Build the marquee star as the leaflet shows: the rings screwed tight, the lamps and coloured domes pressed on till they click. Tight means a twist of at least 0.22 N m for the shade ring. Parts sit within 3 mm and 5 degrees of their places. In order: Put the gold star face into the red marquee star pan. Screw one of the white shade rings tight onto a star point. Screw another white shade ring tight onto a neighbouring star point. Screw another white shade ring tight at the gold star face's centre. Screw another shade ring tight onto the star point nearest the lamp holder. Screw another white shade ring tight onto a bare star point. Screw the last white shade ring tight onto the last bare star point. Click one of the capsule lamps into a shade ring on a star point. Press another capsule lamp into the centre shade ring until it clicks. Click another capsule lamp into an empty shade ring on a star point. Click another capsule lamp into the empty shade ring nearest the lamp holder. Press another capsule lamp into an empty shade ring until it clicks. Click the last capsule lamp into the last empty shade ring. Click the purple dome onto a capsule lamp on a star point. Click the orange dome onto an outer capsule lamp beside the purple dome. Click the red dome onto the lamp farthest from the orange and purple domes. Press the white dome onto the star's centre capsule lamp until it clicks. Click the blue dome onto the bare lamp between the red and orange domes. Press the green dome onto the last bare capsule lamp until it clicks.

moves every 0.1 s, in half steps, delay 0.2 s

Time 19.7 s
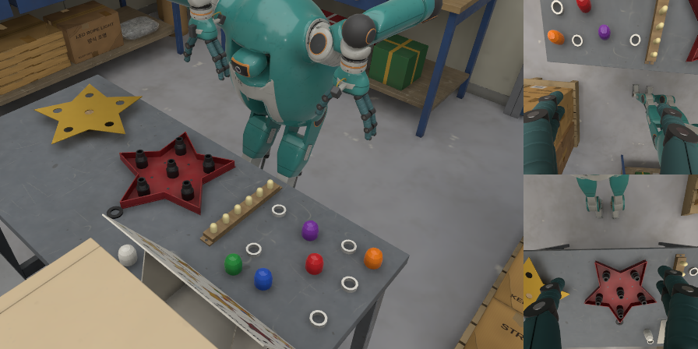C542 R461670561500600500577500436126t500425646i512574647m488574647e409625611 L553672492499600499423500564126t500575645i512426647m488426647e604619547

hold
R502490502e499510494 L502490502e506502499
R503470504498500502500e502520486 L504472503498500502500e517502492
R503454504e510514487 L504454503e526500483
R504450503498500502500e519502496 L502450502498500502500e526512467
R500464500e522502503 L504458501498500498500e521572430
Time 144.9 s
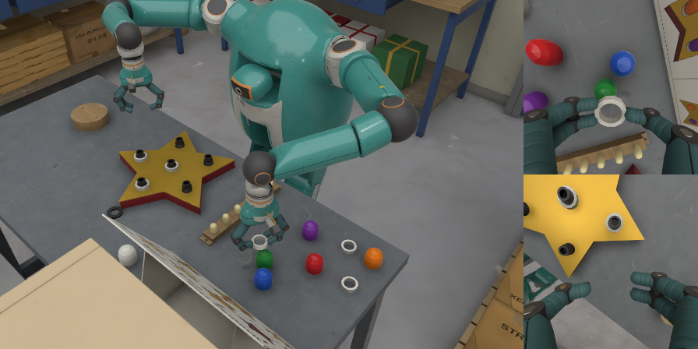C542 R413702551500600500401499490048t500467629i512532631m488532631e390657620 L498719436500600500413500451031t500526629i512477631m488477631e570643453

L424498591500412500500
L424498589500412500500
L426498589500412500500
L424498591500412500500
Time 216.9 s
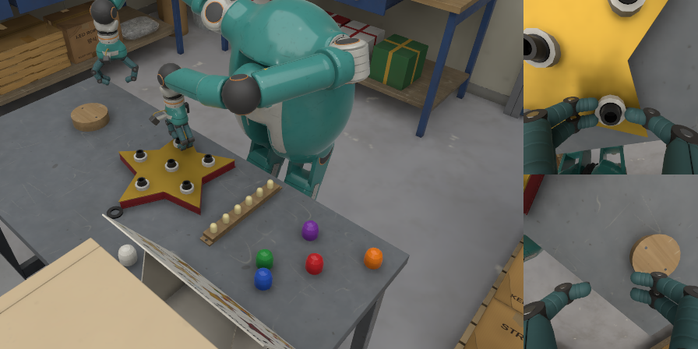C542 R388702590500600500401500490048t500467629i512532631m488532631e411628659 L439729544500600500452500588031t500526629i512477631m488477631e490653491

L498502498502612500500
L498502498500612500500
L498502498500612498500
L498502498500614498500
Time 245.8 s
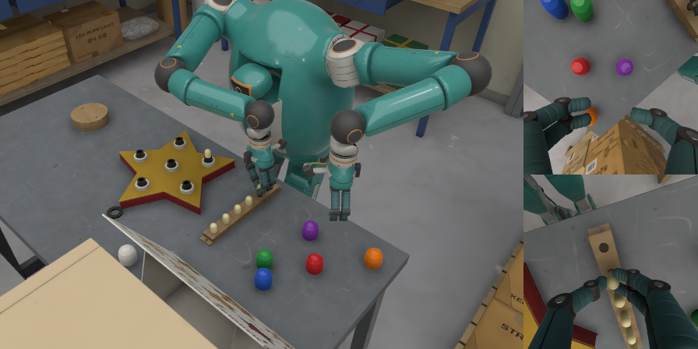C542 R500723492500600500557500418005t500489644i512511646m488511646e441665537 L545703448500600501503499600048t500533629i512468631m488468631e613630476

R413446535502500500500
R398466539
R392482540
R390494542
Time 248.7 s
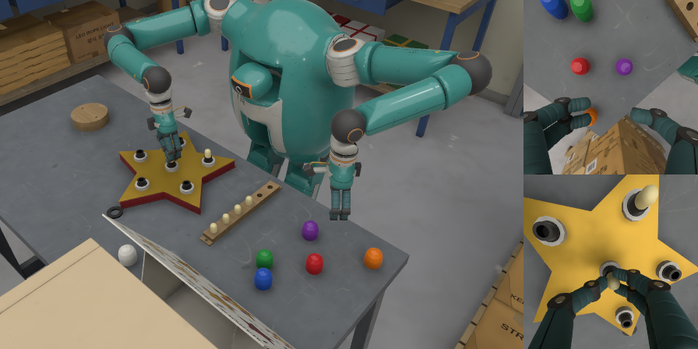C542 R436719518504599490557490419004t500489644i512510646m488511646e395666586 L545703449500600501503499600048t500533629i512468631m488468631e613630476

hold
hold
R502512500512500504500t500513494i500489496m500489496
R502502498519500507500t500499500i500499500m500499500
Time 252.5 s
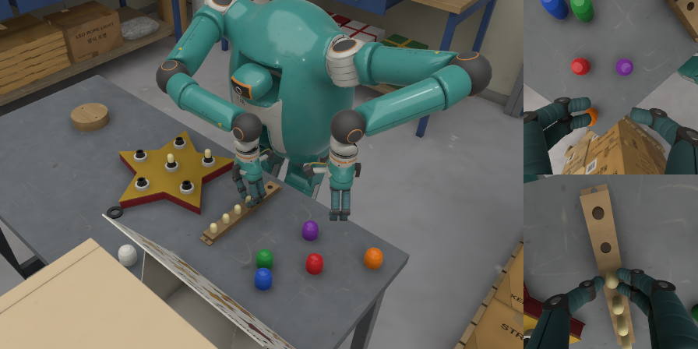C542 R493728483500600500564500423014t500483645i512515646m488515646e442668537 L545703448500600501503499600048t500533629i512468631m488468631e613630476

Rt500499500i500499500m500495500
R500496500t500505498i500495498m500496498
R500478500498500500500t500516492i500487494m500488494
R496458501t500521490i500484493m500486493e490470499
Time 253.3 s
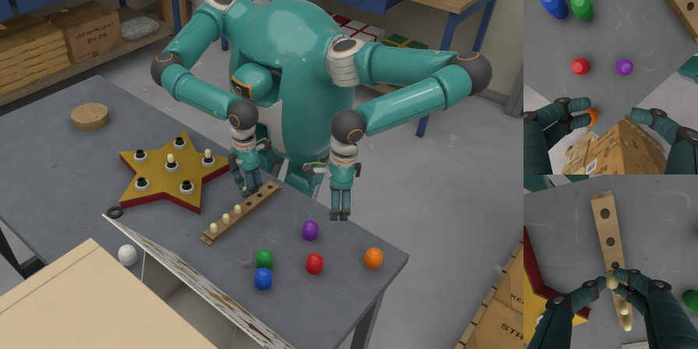C542 R489718484500600499564499423006t500487644i512511646m488509646e439663538 L545703448500600501503499600048t500533629i512468631m488468631e613630476

R384482521
R382488521
R382494521
R384496521
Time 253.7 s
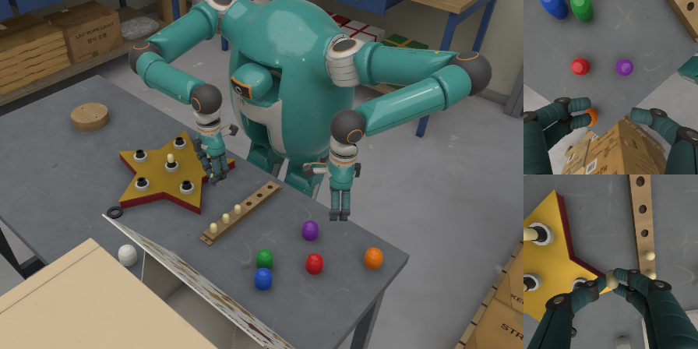C542 R466711488500600499564499423006t500487644i512511646m488509646e423659546 L545703448500600501503499600048t500533629i512468631m488468631e613630476

R382498521
R382498521e451490554
R382502523e457490553
R388506522500500502500
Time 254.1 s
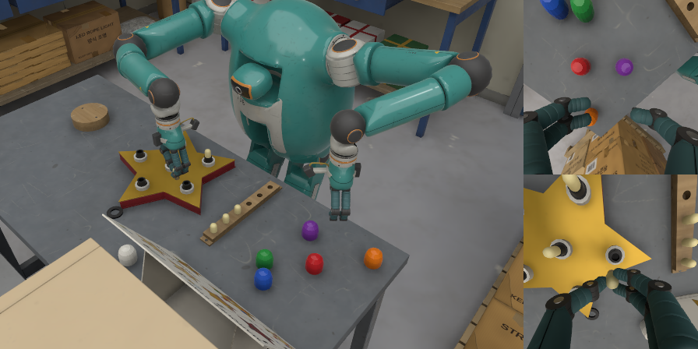C542 R441710493501600499564499423006t500487644i512511646m488509646e410659558 L545703448500600501503499600048t500533629i512468631m488468631e613630476

R415512517
R446518511
R475512505
R492504501502500502500
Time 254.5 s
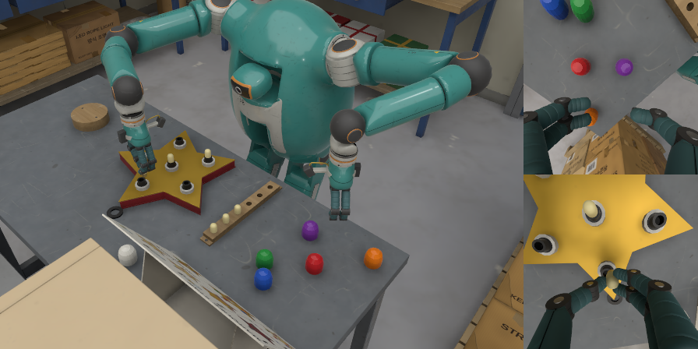C542 R420712497500600499564499423006t500487644i512511646m488509646e402659569 L545703448500600501503499600048t500533629i512468631m488468631e613630476

hold
hold
hold
hold
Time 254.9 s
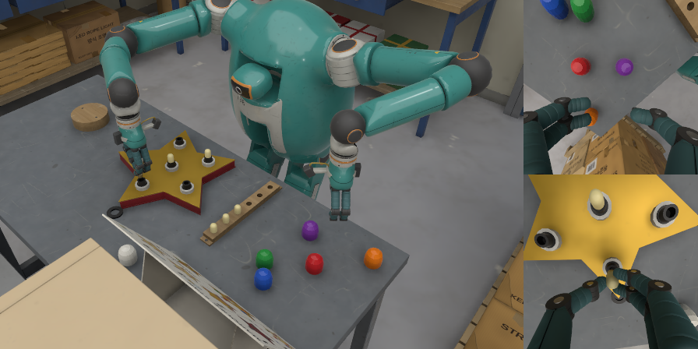C542 R418713498499600500564500423006t500487644i512511646m488509646e402659570 L545703448500600501503499600048t500533629i512468631m488468631e613630476

hold
R502510500494500497500
R502520500488500496500
R500528502492500497500
R500528500
R500530498
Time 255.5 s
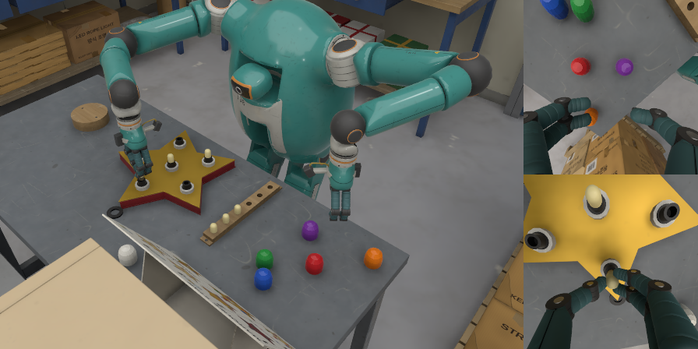C542 R418716497501600495564496423006t500487644i512511646m488509646e401661572 L545703448500600501503499600048t500533629i512468631m488468631e613630476

R500526500
R502524502t500519491i500482492m500485493
Rt500522488i500481491m500482491
Rt500524487i500479490m500480490
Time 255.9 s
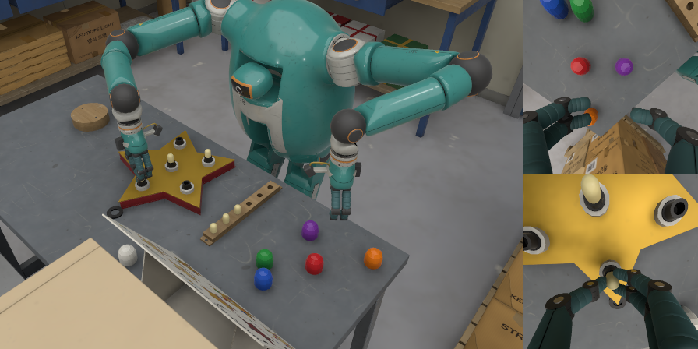C542 R418719497501600494564495424005t500488643i512511646m488509645e401663573 L545703449500600501503499600048t500533629i512468631m488468631e613630476

hold
hold
R502510500506500501500t500518491i500484493m500485493
R502502500512498502500t500506497i500494498m500495498
R502500500t500499500i500501500m500501500
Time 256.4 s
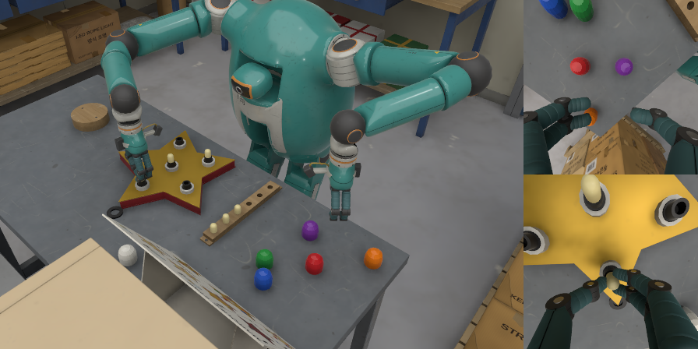C542 R418719497501600494564495424004t500488643i512511645m488509645e401663573 L545703449500600501503499600048t500533629i512468631m488468631e612630476

R502498500504500501500t500498500i500502500m500502500
R502478502t500498500i500503500m500503500
R506456499t500501500i500500499m500501500
R534446488t500496500i500505500m500506500
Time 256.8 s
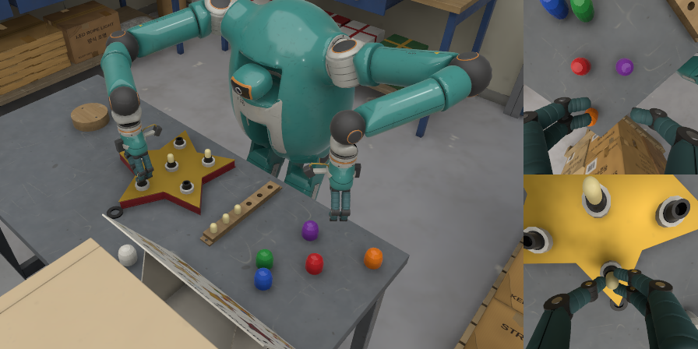C542 R418719497501600499565499424009t500486644i512513646m488510645e402663570 L545703448500600501503499600048t500533629i512468631m488468631e613630476

R565456478t500494501i500507501m500508501e523472465
R593474468t500493501i500508501m500509501e535482448
R606490461e544492439
R614500460t500497501
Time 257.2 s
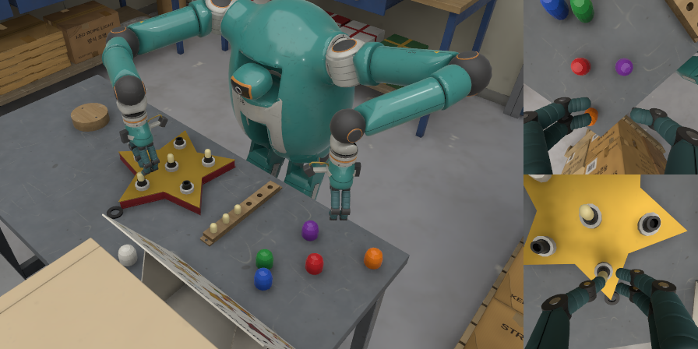C542 R425710495501600499565499424017t500483644i512517646m488516646e404658566 L545703448500600501503499600048t500533629i512468631m488468631e613630476

R614498460
R614498462
R614502462
R614502460
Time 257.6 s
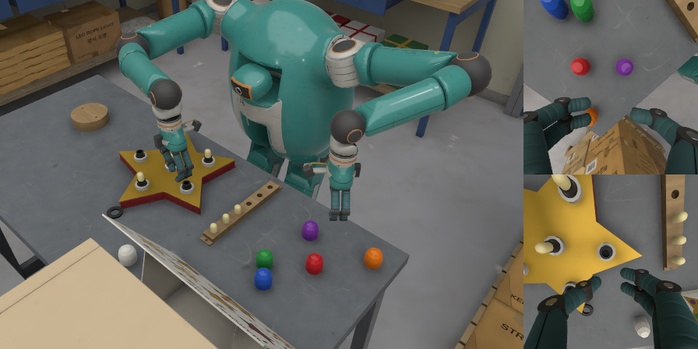C542 R449708487500600500565500424026t500478645i512521646m488521647e415657552 L545703448500600501503499600048t500533629i512468631m488468631e613630476

R610506462
R601526465
R588548471
R557554481e551520482
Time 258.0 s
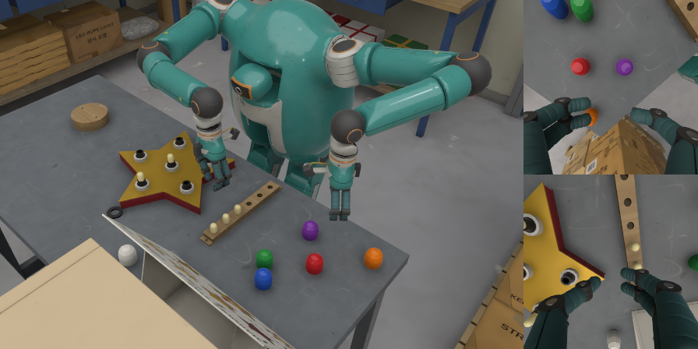C542 R473708478500600500565500424027t500478645i512522646m488521647e432657540 L545703448500600501503499600048t500533629i512468631m488468631e613630476

R523548491
R504528499
R502512502
R500502500
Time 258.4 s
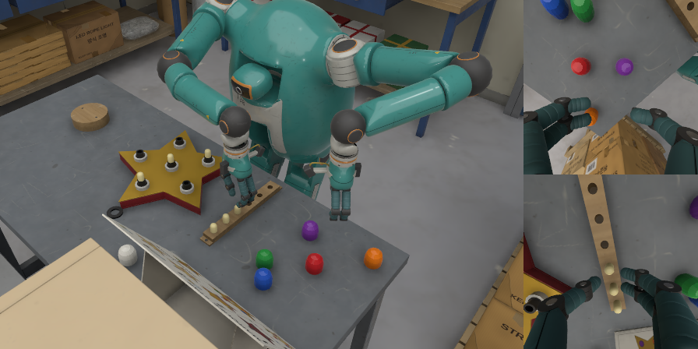C542 R486718474500600500564500424027t500478645i512522646m488522647e444661535 L545703448500600501503499600048t500533629i512468631m488468631e613630476

hold
hold
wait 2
R497516504
R495532507500500502500t500504500i500496500m500496500
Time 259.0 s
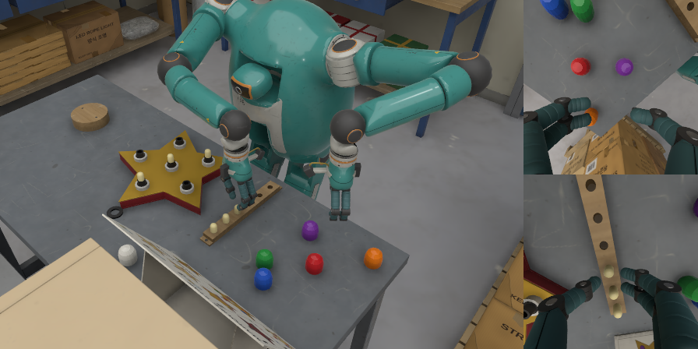C542 R486720474501600500565499424027t500478645i512522646m488522647e444662535 L545703448500600501503499600048t500533629i512468631m488468631e613630476

R497538506m500495500
R498532502t500505500i500496500
R500520500t500505500i500496500m500495500
R500508500t500504500i500496500m500495500
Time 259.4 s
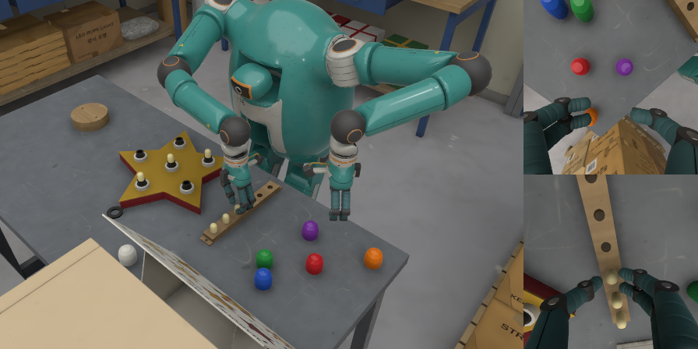C542 R485726475500600500564500424021t500481645i512519646m488518647e443665536 L545703448500600501503499600048t500533629i512468631m488468631e613630476

Rt500505500i500496500m500495500
Rt500505500i500496500m500495500
Ri500496500m500495500
Rt500499500i500495500m500500499
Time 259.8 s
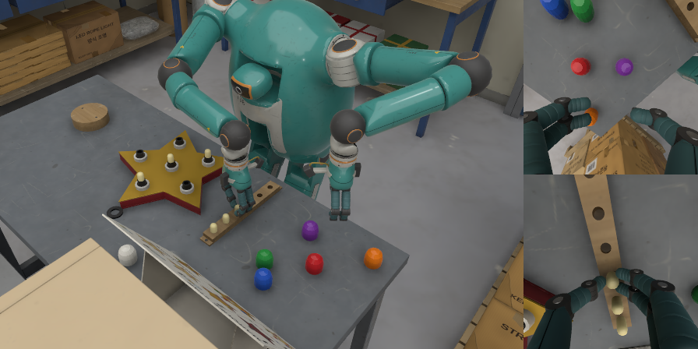C542 R485728475500600500565500424011t500486645i512515646m488514647e444666536 L545703448500600501503499600048t500533629i512468631m488468631e613630476

R500496500t500507497i500496498m500494497
R500476500t500518491i500488495m500486494
R496454501502500498500t500527485i500483491m500480491
R472434514t500521490i500487494m500484494
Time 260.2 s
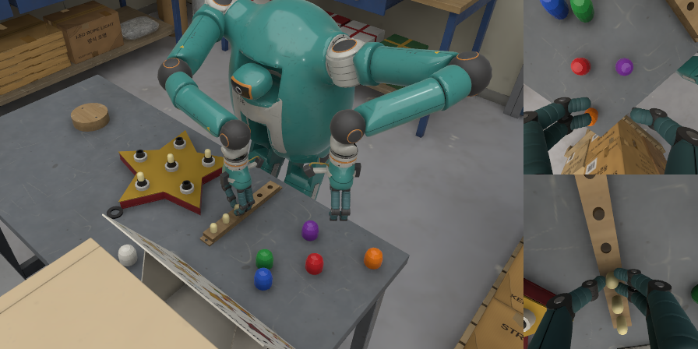C542 R485727475500600500564500424009t500486646i512512646m488512646e444666536 L545703448500600501503499600048t500533629i512468631m488468631e613630476

R444426529i500486494m500484493
R413444545t500520490i500484493m500483493e412470541
R398468555t500522488i500481491m500481491
R389488560t500525486i500479490m500479490
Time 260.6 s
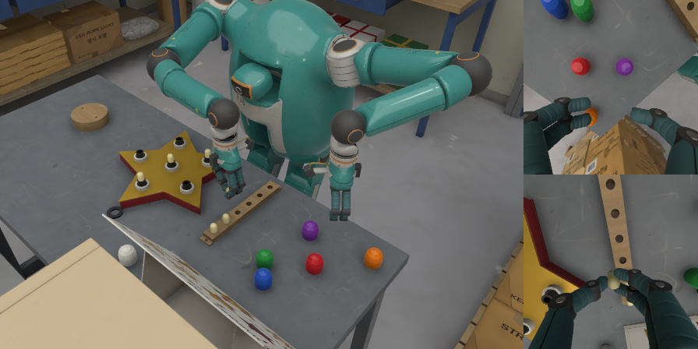C542 R477713479500600500565500424005t500489644i512512646m488511646e436660538 L545703448500600501503499600048t500533629i512468631m488468631e613630476

R393498559t500525485m500479489
R417510548
R445518531
R474514515
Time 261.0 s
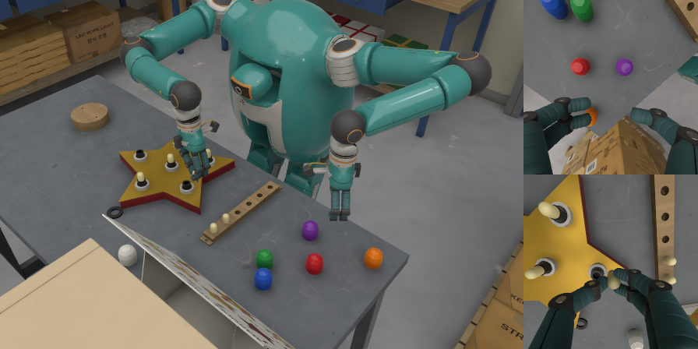C542 R455711492500600500564500424005t500490644i512512646m488511646e416659552 L545703448500600501503499600048t500533629i512468631m488468631e613630476

hold
hold
hold
hold
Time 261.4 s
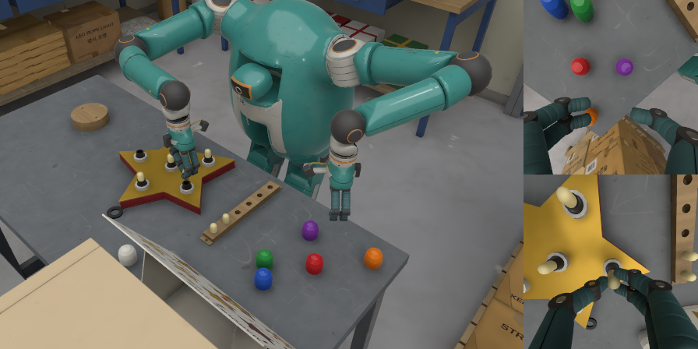C542 R450713495500600500565500424005t500490644i512512646m488511646e411660558 L545703448500600501503499600048t500533629i512468631m488468631e613630476

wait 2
R498504500490500497500
R496510501483500492500
R496520503487502492500
R498524502
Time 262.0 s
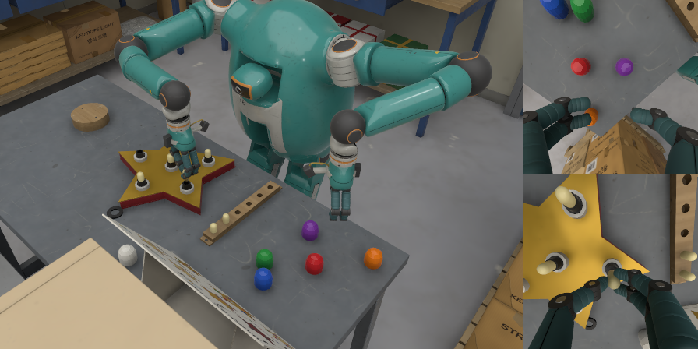C542 R450713494501600498565498424005t500490644i512512646m488511646e410661558 L545703448500600501503499600048t500533629i512468631m488468631e613630476

R500526498498500500500
R500526498
R500522500
R500524502
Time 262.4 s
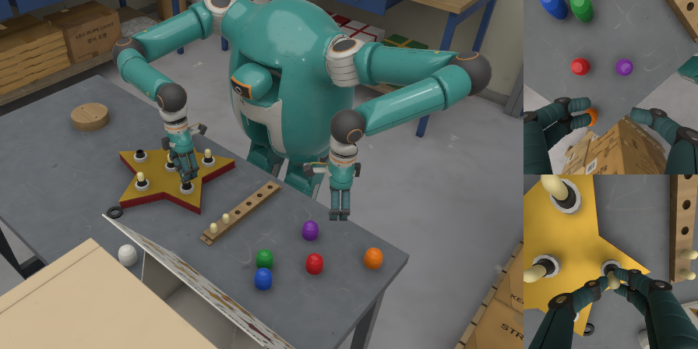C542 R449718495504600492564491424005t500490644i512512646m488511646e408665562 L545703448500600501503499600048t500533629i512468631m488468631e613630476

R500524500
hold
hold
hold
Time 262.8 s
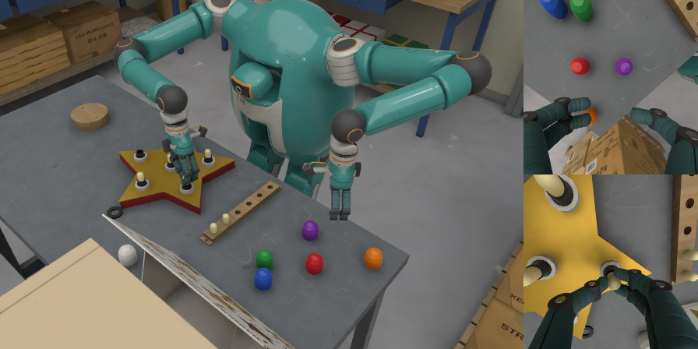C542 R449719495504599491564490424004t500490643i512512645m488511645e408666563 L545703449500600501503499600048t500533629i512468631m488468631e612630476

hold
Lt500501502i500499502m500498502
Lt500508510i500490510m500489510
Lt500522516i500474516m500474516
Lt500536514i500468514m500468514
Lt500529508i500473507m500473507
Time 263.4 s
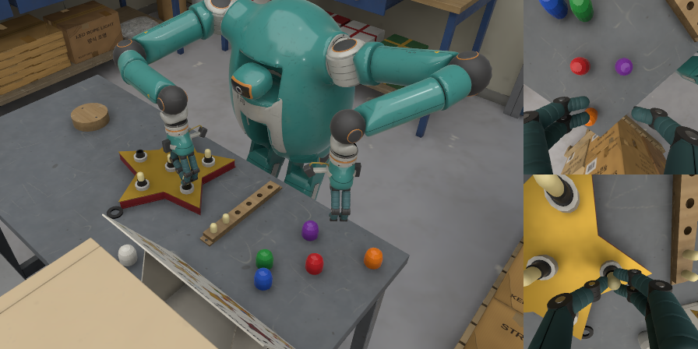C542 R449719495504599491564490424004t500490643i512512645m488511645e408666563 L545703449500600501503499600058t500538635i512462637m488462637e612630476

Lt500519502
Lt500509499i500491499m500491499
Lt500505499
hold
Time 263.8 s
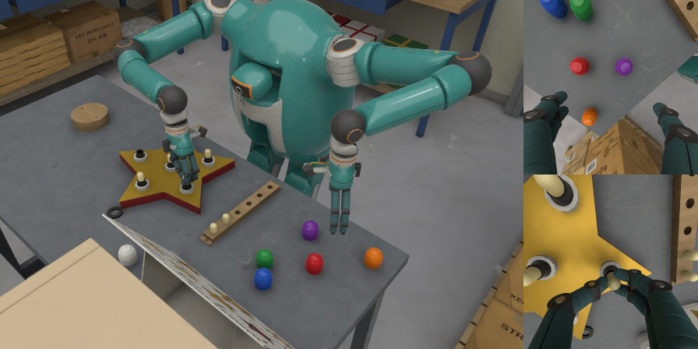C542 R449719495504599491564490424004t500490643i512512645m488511645e408666563 L545703449500600501503499600126t500572646i512430647m488430647e612630476

R500516500508500503500t500513494i500490496m500489496 L492502499500498500500t500492500i500509500m500509500
R500506498515500508500t500500499i500499500m500499500 L480504501500494500500t500488500i500513500m500512500
R500502498517498508500t500498500i500501500m500501500 L471506504500492500500t500489500i500512500m500512500
R500502500t500498500i500502500m500502500 L467506506500492500500t500491499i500511499m500511499
R500490502504500503500t500498500i500504500m500504500e503484494 L460508511500490502500t500493500i500512500m500511500
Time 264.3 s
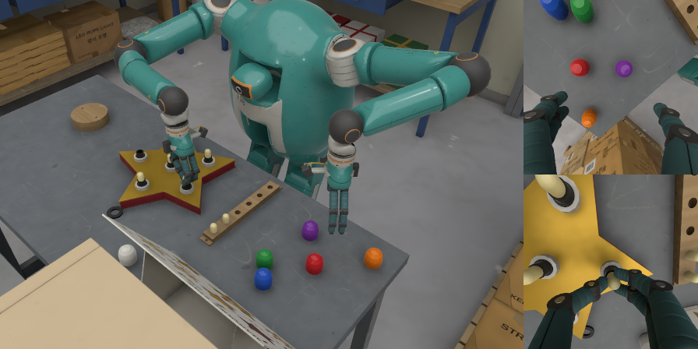C542 R449719494502600495564495423006t500489644i512512646m488511646e409665560 L543703449500600501501499600115t500567646i512435647m488435647e611630475

R500466502t500492500i500509500m500510500 L450510514500488500500t500494500i500512500m500512500
R497436506500502500500t500491501i500510500m500511500e501480496 L444512513500486500500t500494499i500513500m500512500e456504466
R490414515i500508501e489454511 L444514513500484500500t500493499i500512500m500512500
R473428539t500496501i500503501m500504501e469450534 L444514513500484500500t500492500i500512500m500512500
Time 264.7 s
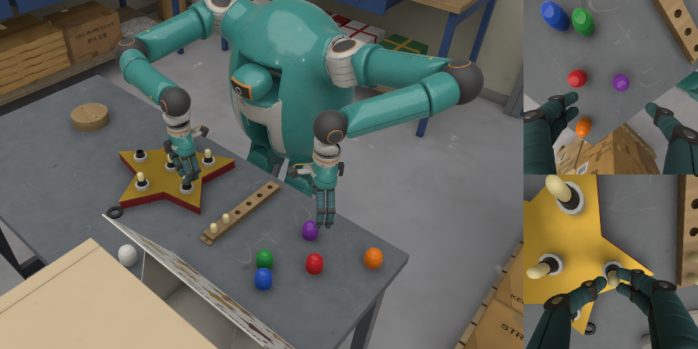C542 R449716495500600500565500424014t500485644i512516646m488516646e411662558 L534705451500600501494499600092t500558646i512449646m488448647e606632470

R450460572t500497501 L444514515500484500500t500491500i500512500m500512500
R437490599 L442514515500486500500t500491500i500512500m500512500
R432496606 L440512514498486500500t500491500i500512500m500512500
R432498604 L442514515498484500500t500491500i500512500m500512500
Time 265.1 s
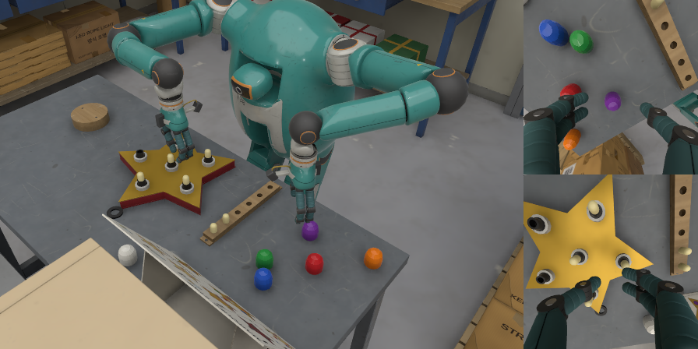C542 R444702503500600499564500423029t500477645i512523646m488524646e404654565 L522708454500600501482499598070t500549646i512463646m488462647e595633463

R432498602 L444514513500484500500t500488500i500505500m500505500
R432498602 L444514513500486500500t500488500i500505500m500505500
R432498604 L442514513500486500500t500488500m500503500
R432498604 L442514515500486500500t500495500i500501500m500501500
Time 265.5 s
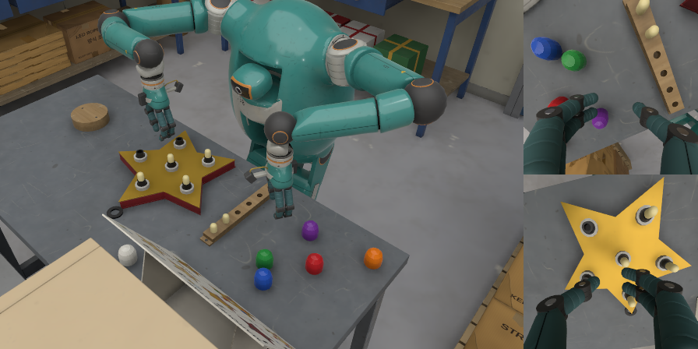C542 R429701526500600499564500423030t500476645i512523646m488523647e393654590 L510710457500600500471500596046t500538646i512475647m488475647e583636457

R432496604e503468633 L444514515500484500500t500493498i500507498m500508498e441506488
R432496604e515462635 L444516513498484500500t500497500i500501500m500501500
R430498604e529454633 L446516513498486502500t500494499i500504499m500504499
R430500604e540452624 L446520515500486502500t500487497i500509498m500509498
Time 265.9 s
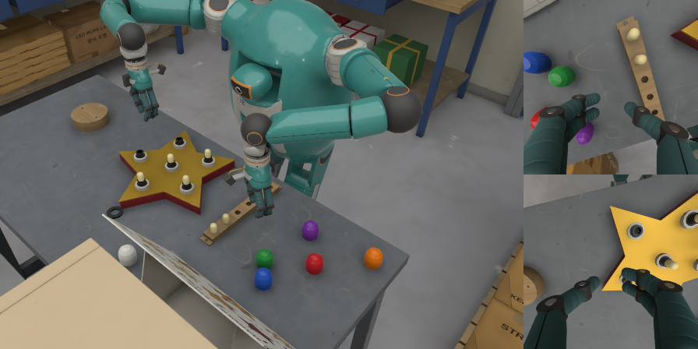C542 R415700548500600499564500423030t500476645i512523646m488523647e390649618 L497713460500600501460500592033t500527645i512478646m488477646e570638454

R432496606 L446518513500486500500t500499500i500500501m500501500
R432498606 L454520512500488500500t500502501i500496501m500497501
R432494602 L465514507500490502500
R444504585 L475516505500494500500
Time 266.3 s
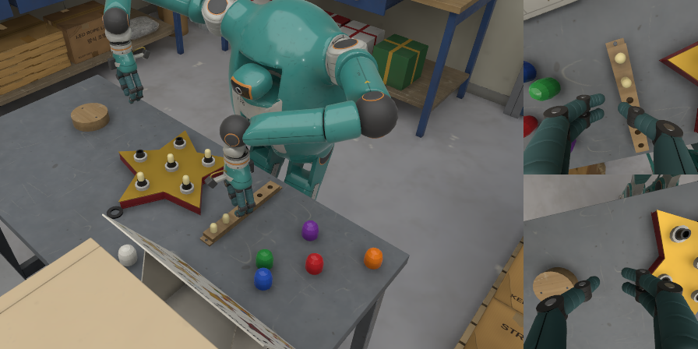C542 R400700571500600500564500423030t500476645i512523646m488523647e399639645 L485717463500600500451500587016t500518643i512485645m488484645e557641452

R464520558 L481516504500494500500
R480524528 L486512502
R493514509
hold
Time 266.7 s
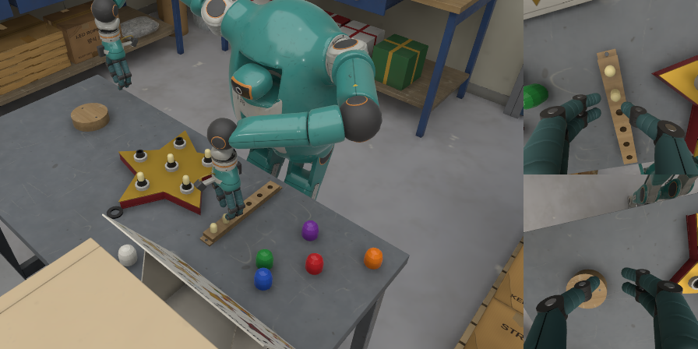C542 R389701589500600500564500423030t500476645i512523646m488523647e410629659 L479720465500600500446500584027t500523645i512478646m488479646e551643453

L502500500
R500500500
hold
hold
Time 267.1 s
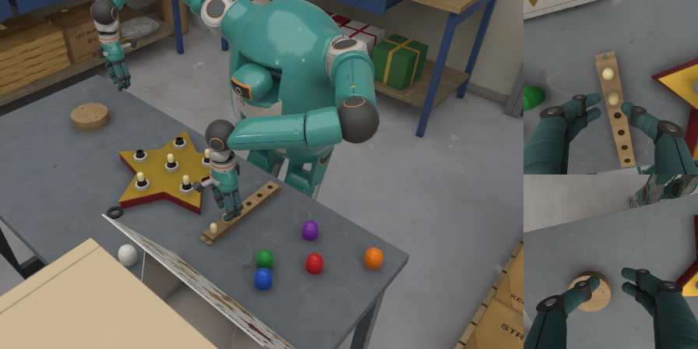C542 R388702590500600500564500423030t500476645i512523646m488523647e411628659 L478721465499600500445500584028t500523645i512478646m488479646e550644453

hold
L497516508
L496532514500500498500t500496500i500504500m500504500
L497538510i500505500m500505500
L500532502t500496500
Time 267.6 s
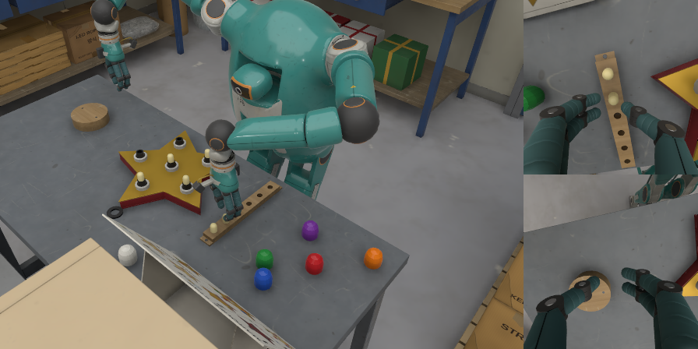C542 R388702590500600500564500423030t500476645i512523646m488523647e411628659 L478722465499600500445500584028t500523645i512478646m488479646e550644453

L500520500t500496500i500505500m500505500
Lt500496500i500505500m500505500
L500502500t500496500i500505500m500505500
Lt500496500i500505500m500505500
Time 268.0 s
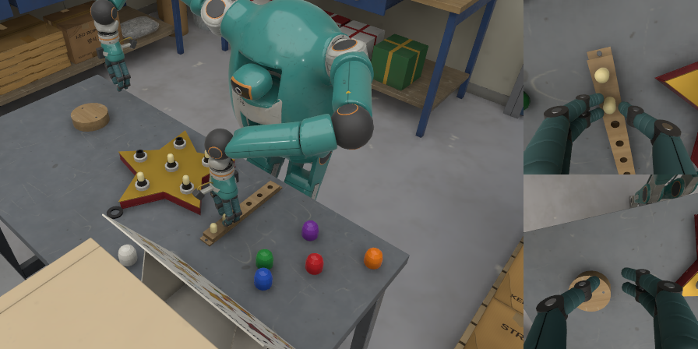C542 R388702590500600500564500423030t500476645i512523646m488523647e411628659 L478728466500600500445500584018t500519645i512483646m488484646e548648452

Lt500496500i500505500m500505500
Lt500501500i500505500m500500499
L500496500t500494498i500504498m500505498
L500478500t500483492i500512494m500513494
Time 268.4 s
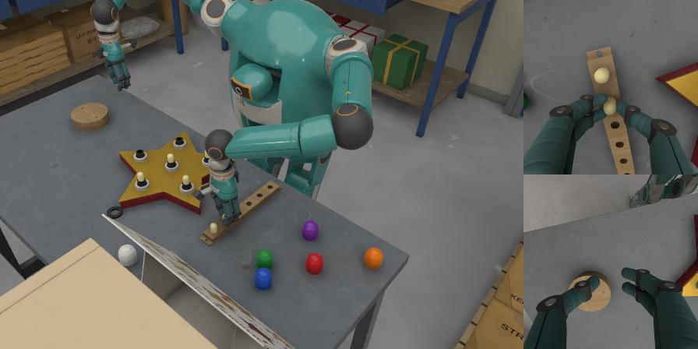C542 R388702590500600500564500423030t500476645i512523646m488523647e411628659 L478729466500600500445500584010t500515646i512488647m488488647e548648452

L497452504t500478489i500514493m500516493
L491426519t500480490e499456506
L481412538i500514494m500516493e485450510
L465422566498500500500e462458513
